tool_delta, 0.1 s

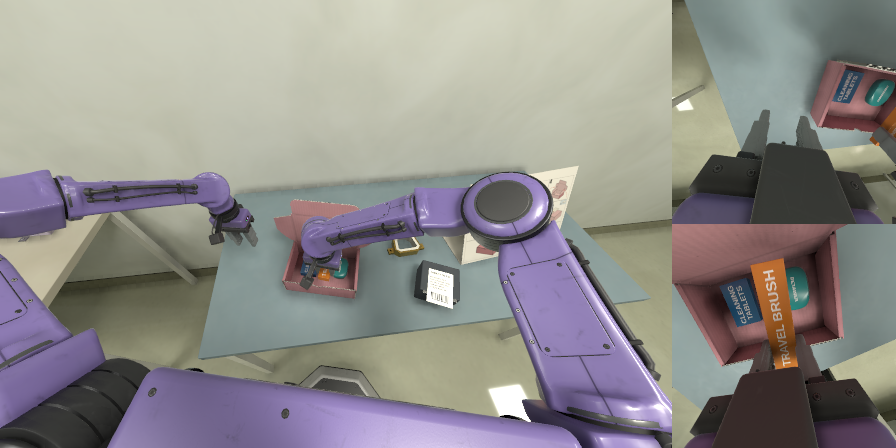R -31 622 312, 3 99 11, 98 -1 -21, 33. L -273 569 382, 9 100 -1, 99 -9 -14, 40. Base. Camera 750, 0 79 62, 100 0 0

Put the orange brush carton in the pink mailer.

R502481501502501493496 L500500500
